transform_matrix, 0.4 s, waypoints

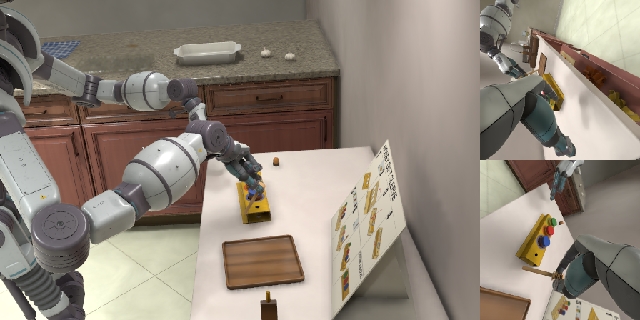R 680 -307 1011, 52 -27 -81, 39 92 -5, 5, tips 22 39 153, 25 75 155, 9 56 78. L 661 97 940, 66 -12 -74, 27 96 8, 74, tips 21 6 153, 22 -122 154, 9 -54 93. Camera 331 -1685 1815, 19 87 -45, 97 -25 -7
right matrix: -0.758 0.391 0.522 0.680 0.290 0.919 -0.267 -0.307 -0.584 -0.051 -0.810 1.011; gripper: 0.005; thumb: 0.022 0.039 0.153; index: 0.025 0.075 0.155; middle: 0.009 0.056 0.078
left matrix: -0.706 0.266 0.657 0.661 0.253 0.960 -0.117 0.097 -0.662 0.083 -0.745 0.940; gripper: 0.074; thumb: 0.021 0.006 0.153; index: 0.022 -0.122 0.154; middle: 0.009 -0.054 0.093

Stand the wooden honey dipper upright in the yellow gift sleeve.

right matrix: -0.545 0.439 0.714 0.681 0.245 0.898 -0.366 -0.273 -0.802 -0.024 -0.597 1.022; gripper: 0.000; thumb: 0.026 0.062 0.146; index: 0.028 0.052 0.147
left matrix: -0.705 0.266 0.657 0.661 0.253 0.960 -0.117 0.097 -0.662 0.084 -0.745 0.940
